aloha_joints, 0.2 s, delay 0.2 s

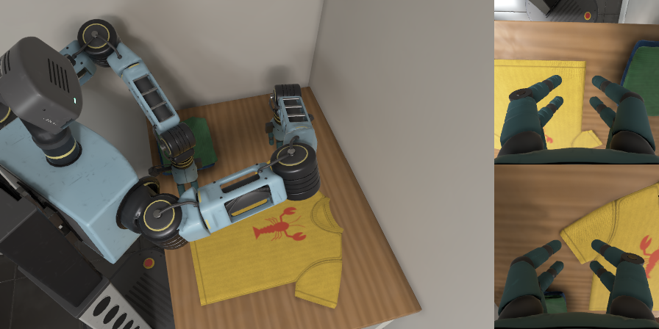R joints 104 41 -118 83 -77 74 -11, 540 -239 96, -1 0 -100, -65 -76 0, 42, tips 19 -29 131, 19 29 131, -19 29 131, -19 -29 131. L joints 110 -6 -108 109 -76 65 158, 265 -94 96, 0 1 -100, 66 75 0, 42, tips 19 29 131, 19 -29 131, -19 -29 131, -19 29 131. Torso joints 668. Base. Camera -121 -551 1033, 48 32 -82, 56 -83 1
[1.915, -0.112, -1.890, 1.894, -1.332, 1.141, 2.751, 0.37, 0.019, 0.029, 0.131, 0.019, -0.029, 0.131, -0.019, -0.029, 0.131, -0.019, 0.029, 0.131, 1.818, 0.714, -2.054, 1.453, -1.337, 1.284, -0.199, 0.37, 0.019, -0.029, 0.131, 0.019, 0.029, 0.131, -0.019, 0.029, 0.131, -0.019, -0.029, 0.131, 0.668, 0.000, 0.000, 0.000]

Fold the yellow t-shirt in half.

[1.869, -0.159, -1.951, 1.864, -1.384, 1.091, 2.774, 0.38, 0.019, 0.029, 0.130, 0.019, -0.029, 0.131, -0.019, -0.029, 0.131, -0.019, 0.029, 0.131, 1.771, 0.722, -2.071, 1.466, -1.370, 1.228, -0.187, 0.37, 0.019, -0.029, 0.131, 0.019, 0.029, 0.131, -0.019, 0.029, 0.131, -0.019, -0.029, 0.131, 0.668, 0.000, 0.000, 0.000]
